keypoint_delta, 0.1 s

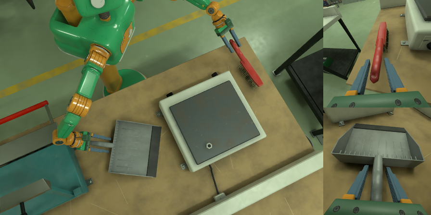R -254 1168 127, 72 69 -7, -11 1 -99, 47. L 377 1135 620, 58 55 -60, -76 11 -64, 38. Camera 2048, 0 97 26, 100 0 0

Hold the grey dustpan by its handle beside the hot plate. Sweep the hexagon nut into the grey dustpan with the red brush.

R507508499499501500499501500 L494500494492497497478508481
